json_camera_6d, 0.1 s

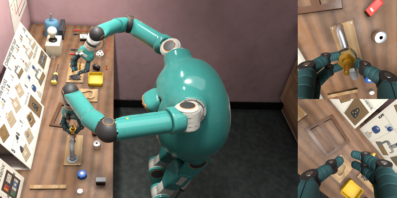R -363 -146 1854, -49 70 51, -72 -66 21, 14, tips 0 -16 145, 12 15 147, -12 15 147. L -353 144 1694, -9 75 65, 96 24 -14, 19, tips 0 19 144, 12 -20 146, -12 -14 145. Base. Camera 1381, 8 -75 -66
{"right": {"position": [-0.363, -0.146, 1.854], "rotation": [-0.480, 0.268, -0.836, -0.724, -0.658, 0.205], "gripper": 0.014, "thumb": [0.000, -0.016, 0.145], "index": [0.012, 0.015, 0.147], "middle": [-0.012, 0.015, 0.147]}, "left": {"position": [-0.353, 0.144, 1.694], "rotation": [0.262, -0.615, 0.743, 0.961, 0.240, -0.140], "gripper": 0.019, "thumb": [0.000, 0.019, 0.144], "index": [0.012, -0.020, 0.146], "middle": [-0.012, -0.014, 0.145]}, "base": [0.000, 0.000, 0.000]}

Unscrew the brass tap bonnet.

{"right": {"position": [-0.363, -0.146, 1.854], "rotation": [-0.480, 0.267, -0.836, -0.725, -0.657, 0.206], "gripper": 0.014, "thumb": [0.000, -0.016, 0.145], "index": [0.012, 0.015, 0.146], "middle": [-0.012, 0.015, 0.146]}, "left": {"position": [-0.353, 0.140, 1.695], "rotation": [-0.004, -0.662, 0.750, 0.996, 0.068, 0.065], "gripper": 0.004, "thumb": [0.000, -0.019, 0.121], "index": [0.012, 0.012, 0.130], "middle": [-0.012, 0.009, 0.132]}, "base": [0.000, 0.000, 0.000]}
